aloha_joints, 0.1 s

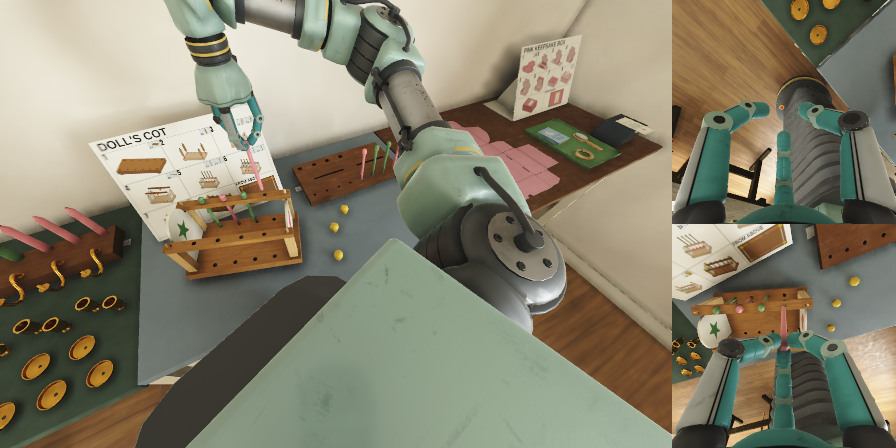R joints 102 39 -81 93 -130 135 -14, 511 -218 321, 0 0 -100, -94 -34 0, 8, tips 0 -12 145, 10 6 145, -10 6 145. L joints 109 74 -80 124 -124 141 -36, 339 369 320, 0 0 -100, 81 -58 0, 38, tips 0 27 146, 24 -14 147, -23 -14 147. Torso joints 364. Base. Head -46 54. Camera 76 -50 609, 40 -42 -81, -72 -70 0
[1.905, 1.295, -1.404, 2.165, -2.165, 2.464, -0.635, 0.27, 0.000, 0.027, 0.146, 0.024, -0.014, 0.147, -0.023, -0.014, 0.147, 1.779, 0.681, -1.405, 1.625, -2.269, 2.354, -0.245, 0.05, 0.000, -0.012, 0.145, 0.010, 0.006, 0.145, -0.010, 0.006, 0.145, 0.364, 0.000, 0.000, 0.000, -0.799, 0.948]

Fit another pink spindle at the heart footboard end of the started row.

[1.905, 1.295, -1.404, 2.165, -2.165, 2.465, -0.635, 0.27, 0.000, 0.028, 0.147, 0.024, -0.014, 0.147, -0.023, -0.014, 0.147, 1.757, 0.684, -1.397, 1.639, -2.271, 2.339, -0.227, 0.10, 0.000, 0.008, 0.133, -0.016, -0.010, 0.124, 0.016, -0.009, 0.125, 0.364, 0.000, 0.000, 0.000, -0.798, 0.948]
